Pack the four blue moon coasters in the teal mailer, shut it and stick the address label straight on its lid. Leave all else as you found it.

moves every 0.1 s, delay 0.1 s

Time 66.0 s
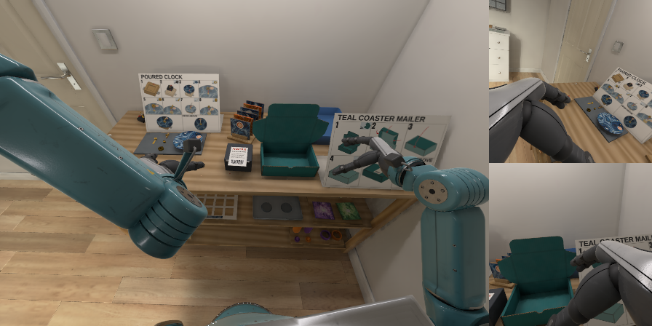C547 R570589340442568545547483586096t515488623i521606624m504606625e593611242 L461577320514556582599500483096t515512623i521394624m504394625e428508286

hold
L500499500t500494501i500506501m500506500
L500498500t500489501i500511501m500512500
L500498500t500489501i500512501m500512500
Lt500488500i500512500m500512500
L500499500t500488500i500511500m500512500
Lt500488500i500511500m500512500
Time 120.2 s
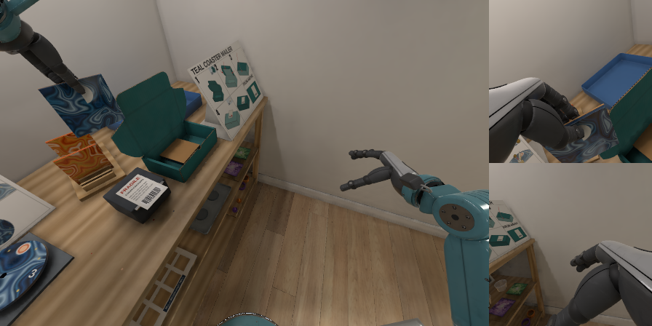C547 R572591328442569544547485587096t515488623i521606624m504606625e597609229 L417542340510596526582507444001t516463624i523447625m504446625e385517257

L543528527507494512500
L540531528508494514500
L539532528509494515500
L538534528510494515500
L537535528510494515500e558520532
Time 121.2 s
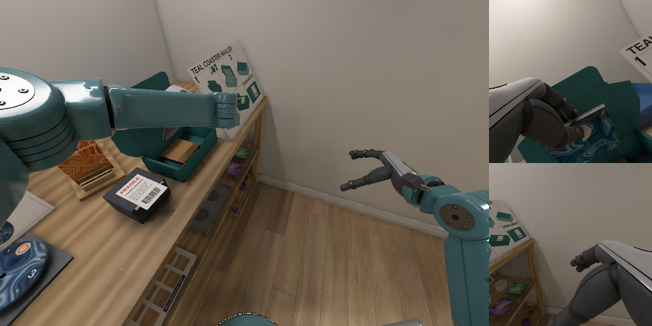C548 R572591328442569544547485587096t515488623i521606624m504606625e597609229 L453574368458576549575560471001t516463624i523447625m504446625e436531291

hold
hold
hold
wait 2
L499499499
hold
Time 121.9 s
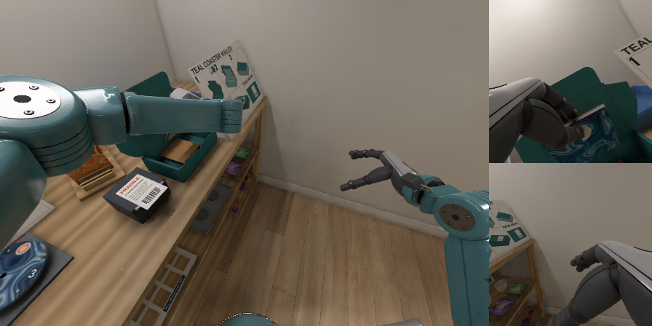C547 R572591328442569544547485587096t515488623i521606624m504606625e597609229 L453575369456575550574561472001t516463624i523447625m504446625e440534292

hold
hold
L489508504500499499500
L479518508500498498500
L471528511500498497500
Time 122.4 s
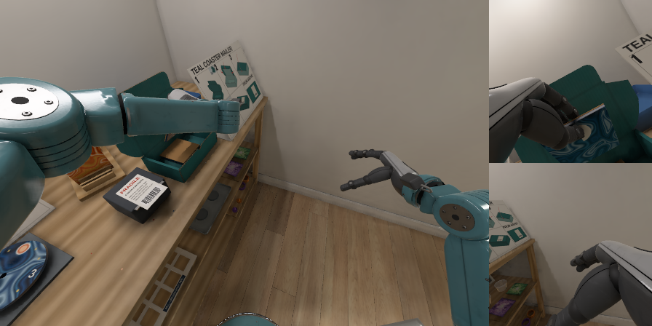C547 R572591328442569544547485587096t515488623i521606624m504606625e597609230 L449578370457576549575560473001t516463624i523447625m504446625e438536292

L471532512501498496500
L477531509e494517500
L487527505t503479491i497515493m501508495
L495519501t501493498i498505498m500503499
L499513500499501500500t500501500i499499500m500499500
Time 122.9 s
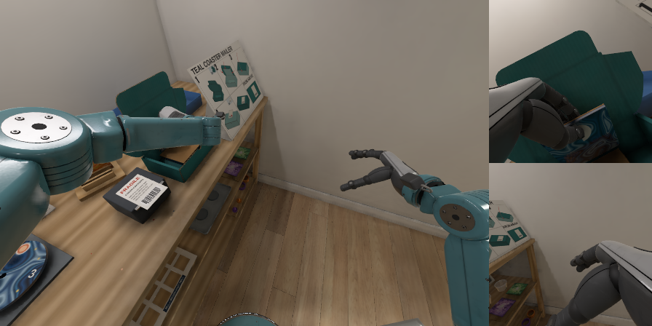C547 R572591328442569544547485587096t515488623i521606624m504606625e597609229 L439593374459577549578558475002t516464624i524447625m504446625e435545292

L502508499i500498500m500498500
L504505498498502500500i501500500m500499500
L504503498498502500500t500499500i500500499
L503504498497501498500t500502500i500497500m500497500
L504505499496500496500t500508499i500489500m500491500
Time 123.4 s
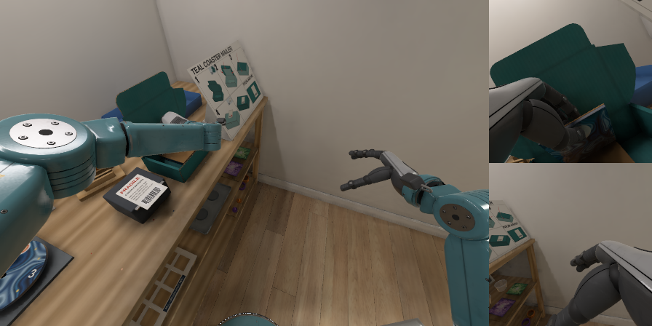C547 R572591328442569544547485587096t515488623i521606624m504606625e597609230 L440596373460578548577557472006t516465625i524445625m503445625e435546292

L504506499496499495500t499503499i499495500m500496500
L504506499496499494500t499507499i498493500m500494500
L504507499495499494500t499505500i498497500
L503508499495499493500t500511499i499492500m501491500
L503508499495499493500t500506500i499497500m501496500
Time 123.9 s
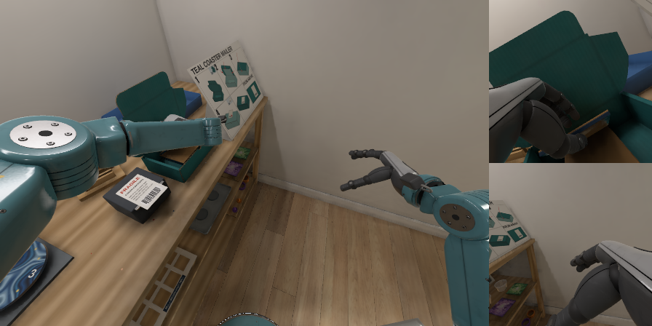C547 R572591328442569544547485587096t515488623i521606624m504606625e597609229 L443599373468585541583546469025t515475624i522435625m503436625e435546292

L501508500495499493500t500509499i499493500m500492500
L501508500495499493500t500506500m500495500
L501509500494499492500t500510500i500492500m500492500
L501509500494499492500t501506500i500496500m500496500
L501509500495499493500t501507500i500493500m500493500
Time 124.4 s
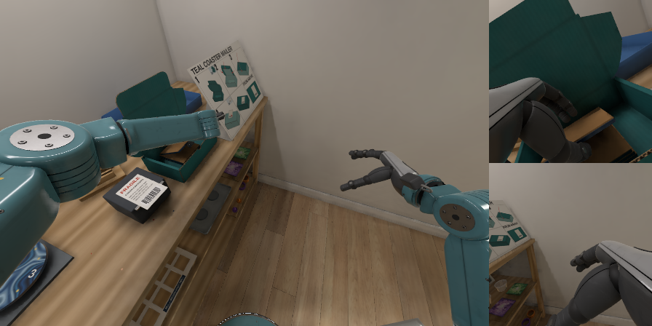C547 R572591328442569544547485587096t515488623i521606624m504606625e597609229 L444604372479593532589531467048t515488624i521425625m504425625e435548292

L500509500495500493500i500496500m500496500
L500509500495500494500t500505500i500494500m500494500
L499509500496500495500t500501500i500496500m500496500
L501508501497500495500t500499501i500495500m500495500
L500507501497500495500i500495500m500496500
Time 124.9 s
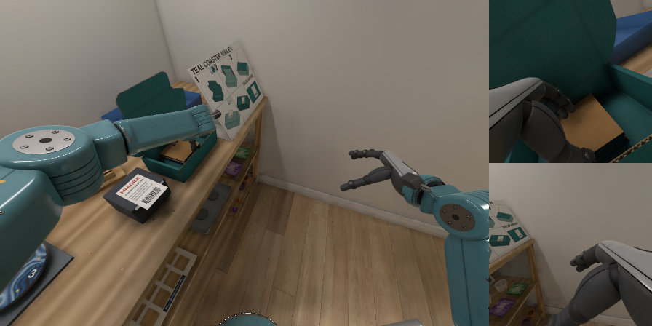C547 R572591328442569544547485587096t515488623i521606624m504606625e597609229 L445610372491597523592517465062t515494624i521417625m504417625e434550291

L500505500497500495500t500500501i500496500m500496500
L500503500498500496500i500497500m500497500
L500501500498500497500t500502500i500497500m500497500
L500501500499500497500i500498500
hold
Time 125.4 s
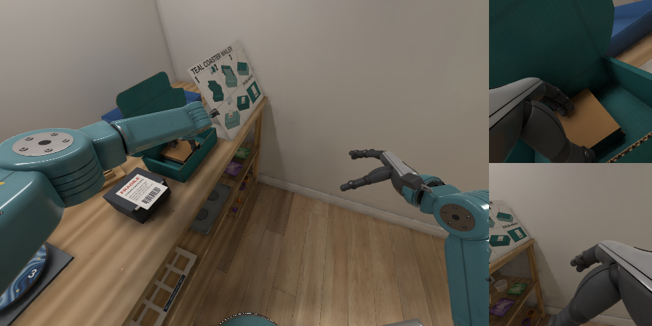C547 R572591328442569544547485587096t515488623i521606624m504606625e597609229 L445611372497598520593510465067t515494625i521412625m504412625e434551291

hold
hold
R492497506500498500500t500505501i500495501m500494500 L501490500t500498500i500502500m500501500e501491502
R482493513501495500500t500511501i500489501m500489500 L502479499500500502500t500492500i500505500m500503500
R471488520501492499500t500511501i500488501m500488500 L504467498501500504500t500495500m500505500
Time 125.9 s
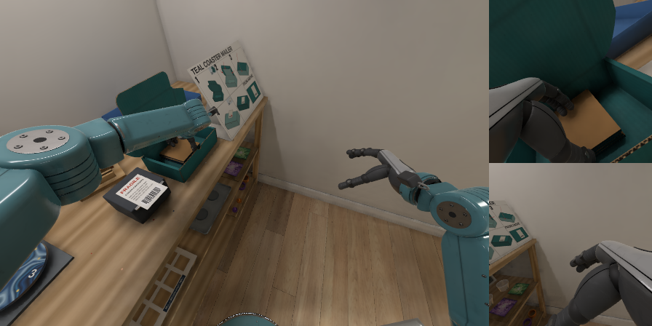C547 R568590331441569542544484588092t515493624i521600626m504601625e597609234 L445607372497598520593510465064t515493625i521414625m504413625e433548292

R464484525502491498500t500512500i500488500m500488500 L507460496503500505500t500496500i500505500m500505500
R460479526503490497500t500512500i500489500m500488500 L508459494505503504500t500496500i500505500m500505500
R459476524503490496500t500512500i500489500m500488500 L507465492505507503500i500505500m500505500
R459474523504490493500t500513500i500489500m500488500 L505474490505511501500t500496500i500504500m500505500e474480494
R460472521504491491500t500511500i500489500m500488500 L504481488504514498500t500496500i500504500m500505500e469482492
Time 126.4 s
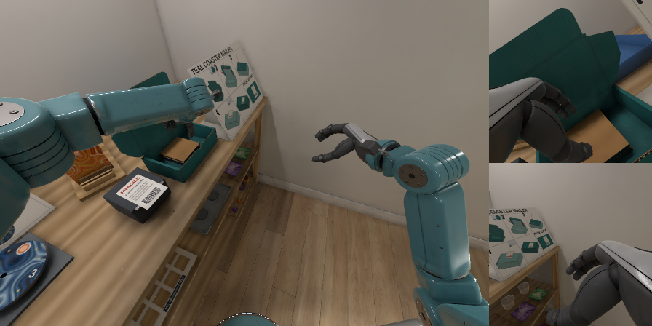C547 R550581342438570535529479593059t515510624i521583626m504584625e596607255 L448590369493596527590518460051t515486625i521421625m504420625e429539291

R461469519505492489500t500510500i500488500m500488500 L503486487504516496500t500499500i500501500m500501500
R463466518506493487500t500509500i500488500m500488500 L502488487504517496500t500493499i500506499m500502499
R467466516506494485500t500509500i500494500m500495500 L502488487504517495500t500499500i500502500m500502500
R473467514507497484500t500503500i500496500m500496500 L502489487503517495500t500498500i500502500m500501500
R479467513507499483500t500504500 L502490487504518495500t500490499i500506500m500504500
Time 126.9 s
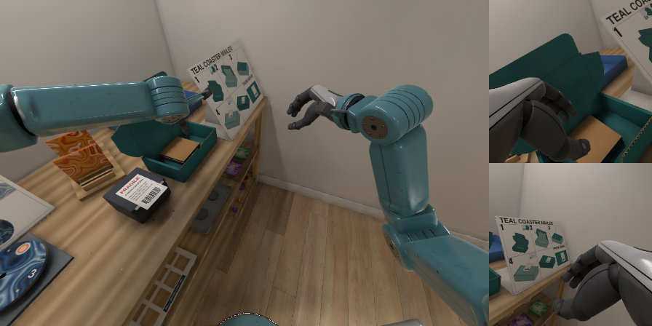C547 R530563352454581537509463592028t515525625i521568626m504568625e588592288 L451582362510593535573517434042t515482624i521426625m504424625e408533283

R484468511507501484500t500502499i500497499m500498499 L502490487504518495500t500496500i500503500m500504500
R490469510508503484500t501508498i500494498m500496499 L502490487504518495500t500495499i500503500m500502500e470497479
R494471509508504485500t500501500i500501500m500499500 L502489487504517495500t501490498i500507499m500505500e473497479
R498476507507504488500i500502501m500501501 L502489487504517495500t500502500i500499500m500499500e475499479
R500483505505504492500i500503501 L502490487503518495500t500496500i500503500m500502500
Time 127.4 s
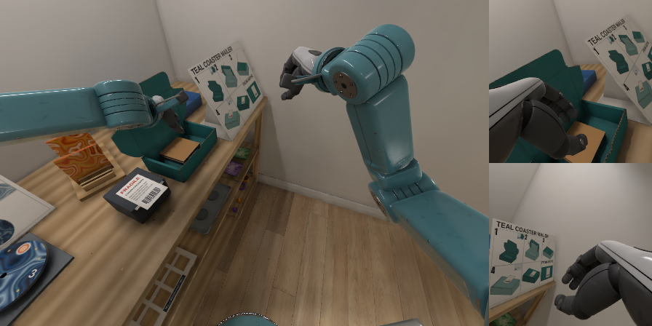C547 R526548357479584550502449586022t515528624i521566625m504565625e581576302 L453576355529589536550518416025t516471623i521433625m504429625e393532272

R501491503503502496500m500501500 L502490487503518495500t499504502i500498501
R501496501501501498500 L502490487504518495500t500498500i500502500
L502490488504518495500t501489497i500508498m500505499
L502490489504517495500t500499500i500502500m500504500
L502491490504515495500t500498500i500501500m500500501
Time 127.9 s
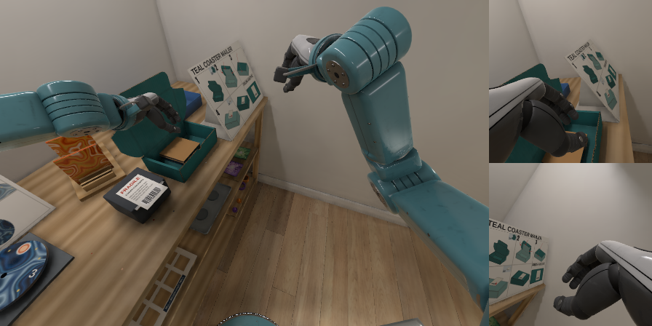C547 R526545358484584552501447585024t515527624i521566625m504566625e580574303 L455571349547583530523522405017t516467623i521437624m504433624e384534261

L502493492503511496500t499506502i500497501m500500501
L501496496501506498500
L500499499m500502500
Lt500501500m500501500
hold
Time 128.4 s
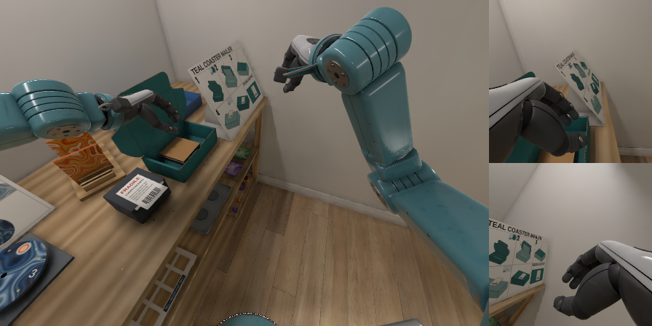C547 R526545358484584552501447585024t515527624i521566625m504566625e580574303 L456569346553581527513524404024t515473624i521434625m504433625e381534258

hold
hold
hold
L501501500
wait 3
B500498502
B501494508
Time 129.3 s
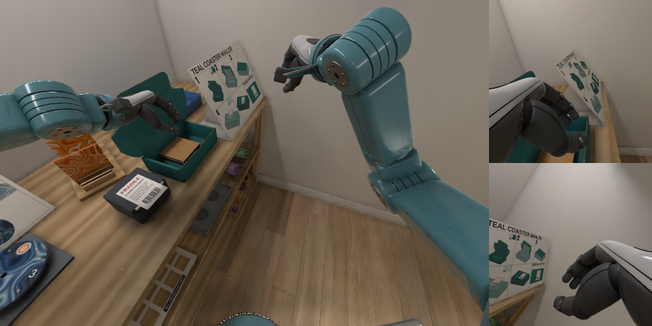C547 R526545358484584552501447585024t515527624i521566625m504566625e580574303 L456569346553581527513523404024t515473624i521434625m504434625e382534258

L500500500 B502487516
R500501501 B503480524
B504474532
B506468540
B507463547
